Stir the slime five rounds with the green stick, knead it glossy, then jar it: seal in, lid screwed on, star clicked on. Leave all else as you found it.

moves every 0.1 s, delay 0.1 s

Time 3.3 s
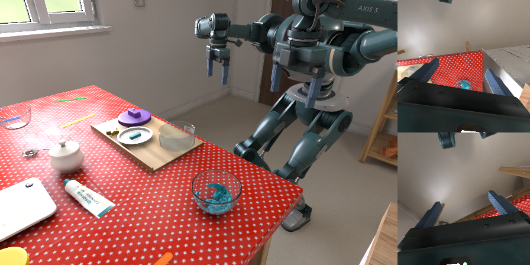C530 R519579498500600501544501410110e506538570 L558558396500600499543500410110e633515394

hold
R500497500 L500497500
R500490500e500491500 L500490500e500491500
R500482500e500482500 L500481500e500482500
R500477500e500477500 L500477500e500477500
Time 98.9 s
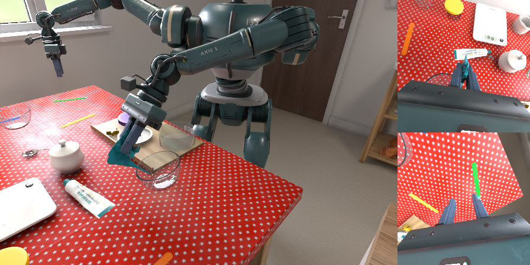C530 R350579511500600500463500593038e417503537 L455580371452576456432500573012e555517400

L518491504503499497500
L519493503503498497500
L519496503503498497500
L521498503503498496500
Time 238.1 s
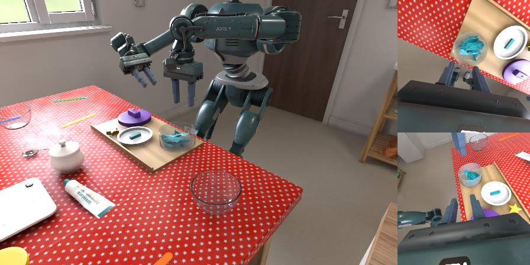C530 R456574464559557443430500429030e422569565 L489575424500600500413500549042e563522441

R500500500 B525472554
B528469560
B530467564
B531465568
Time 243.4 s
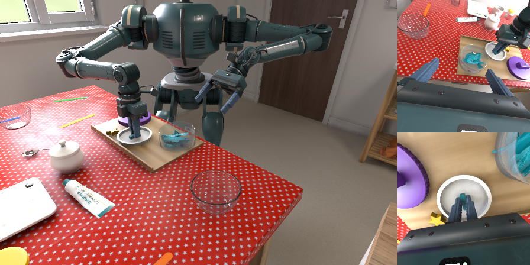C530 R445609433500600500573500432011e384557476 L508579430438557446434500575110e611536489

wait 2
R500488500 L498507501499501501500
R500475500 L495515503498503503500
R505467498 L492523505498504504500
R511467496 L490528506497505504500
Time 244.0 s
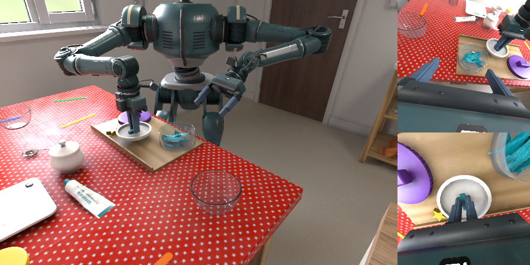C530 R446600433500600499573499432011e384554474 L506584431435554447436500577110e610540489

R522473493 L489530506497506504500
R531483490 L490530506497506504500
R540492487 L490530506497505504500
R545498485 L490529506497505505500
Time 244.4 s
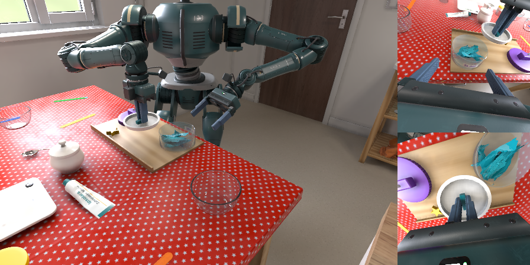C530 R458592429500600500573500432011e395550466 L502597433428547450443500582110e608550489

R547500484500500500500 L491525506497505504500
R545500485 L494519505498504503500
R539499487 L497510503
R530500490 L499504501
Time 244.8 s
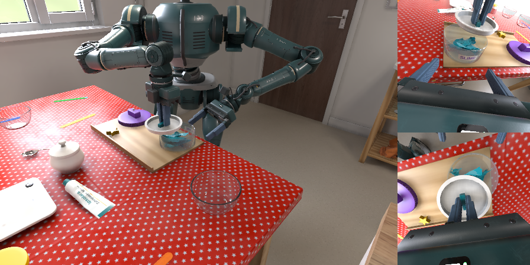C530 R476592423499600501573501432011e413549460 L499605435423542452447500585110e607557490

R517500494
hold
hold
hold
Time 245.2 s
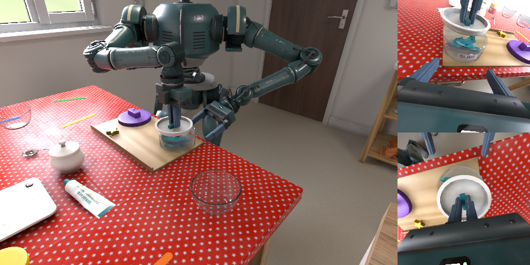C530 R481592421500600500573500432011e417548459 L499605435423543452447500585110e607558490

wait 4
R502503504
R505506508
R506509509
R505511507
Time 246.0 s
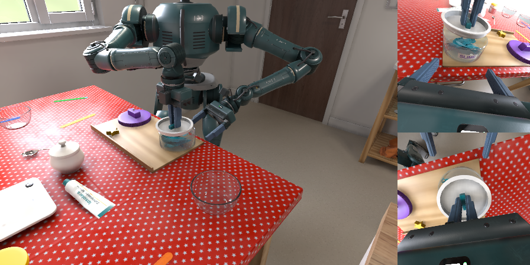C530 R482594423500600500573500432011e417549459 L499605435423543452447500585110e607558490

R502511504
R501510501
R500509500
R500507500
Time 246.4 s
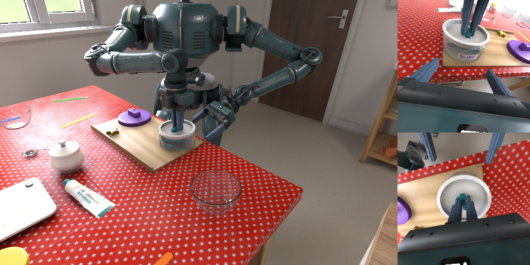C530 R483598425500600500573500432011e417552460 L499605435423543452447500585110e607558490

R500504500
hold
hold
R500502500501500500517 L500500499
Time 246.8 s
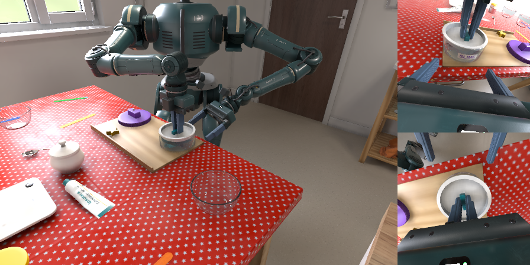C530 R483599425500600500573500432011e417552460 L499605435423543452447500585110e607558490

hold
hold
hold
R499493501
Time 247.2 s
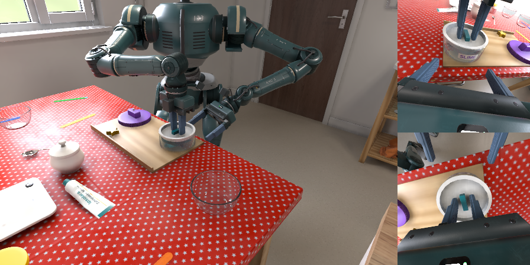C530 R483600425500600501573500432028e417552460 L499605435423543452447500585110e607558490

R499482501
R494475505500495500532
R487476512500487500500
R478482520500478500500
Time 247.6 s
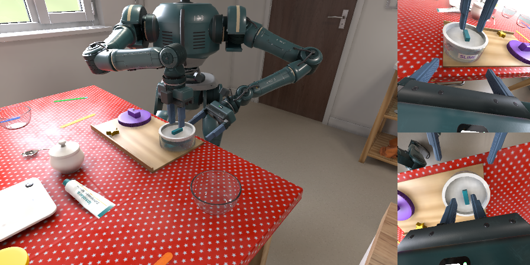C530 R480591427500600500578500438042e414548459 L499605435423543452447500585110e607558490

R470491527500471500500e462489508
R465498532500467500500
R464500534500466500500
R465500534501466500500
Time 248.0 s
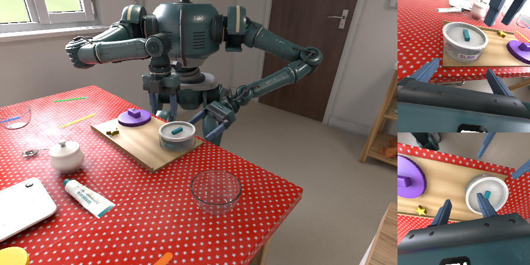C530 R467589440500600499598500479060e397546464 L499605435423543452447500585110e607558490

R465500533501466500500
R464500533501465501500
R464500533500465501500
R464500533500465500500
